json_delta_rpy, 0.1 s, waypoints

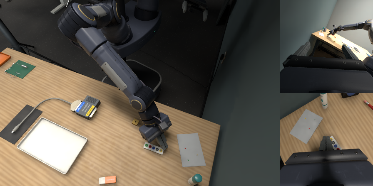R 597 -530 35, 57 -16 -81, -29 -96 -1, 1. L 394 98 198, 43 -90 -7, -84 -42 33, 110. Camera 650 -744 695, -34 45 -82, 82 58 -2

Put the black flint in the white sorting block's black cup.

{"right": {"position": {"x": -2.0, "y": -2.4, "z": -1.5}, "rotation": {"roll": 0.0, "pitch": 0.1, "yaw": -1.0}, "grip": 0.00}, "left": {"position": {"x": 0.3, "y": -0.2, "z": -0.3}}}
